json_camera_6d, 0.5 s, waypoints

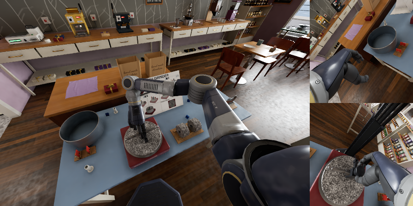R -72 127 556, 0 68 73, 19 71 -67, 34, tips 15 22 125, 24 70 126, 7 71 125, -10 40 66, -21 40 59. L -658 186 381, 1 69 72, -4 72 -69, 52, tips 15 -14 125, 24 -80 125, 6 -80 125, -10 -40 66, -22 -39 60. Base. Camera 692, 0 -68 -73
{"right": {"position": [-0.072, 0.127, 0.556], "rotation": [0.981, -0.140, 0.132, 0.192, 0.715, -0.672], "gripper": 0.034, "thumb": [0.015, 0.022, 0.125], "index": [0.024, 0.070, 0.126], "middle": [0.007, 0.071, 0.125], "ring": [-0.010, 0.040, 0.066], "little": [-0.021, 0.040, 0.059]}, "left": {"position": [-0.658, 0.186, 0.381], "rotation": [0.999, 0.018, -0.034, -0.036, 0.719, -0.694], "gripper": 0.052, "thumb": [0.015, -0.014, 0.125], "index": [0.024, -0.080, 0.125], "middle": [0.006, -0.080, 0.125], "ring": [-0.010, -0.040, 0.066], "little": [-0.022, -0.039, 0.060]}, "base": [0.000, 0.000, 0.000]}

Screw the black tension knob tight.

{"right": {"position": [-0.072, 0.127, 0.556], "rotation": [0.981, -0.140, 0.131, 0.192, 0.715, -0.672], "gripper": 0.016, "thumb": [0.017, 0.046, 0.117], "index": [0.022, 0.055, 0.121], "middle": [0.006, 0.058, 0.121], "ring": [-0.010, 0.040, 0.061], "little": [-0.020, 0.041, 0.055]}, "left": {"position": [-0.658, 0.186, 0.381], "rotation": [0.999, 0.019, -0.033, -0.036, 0.719, -0.694], "gripper": 0.052, "thumb": [0.015, -0.014, 0.125], "index": [0.024, -0.080, 0.125], "middle": [0.006, -0.081, 0.125], "ring": [-0.011, -0.040, 0.066], "little": [-0.021, -0.038, 0.060]}, "base": [0.000, 0.000, 0.000]}
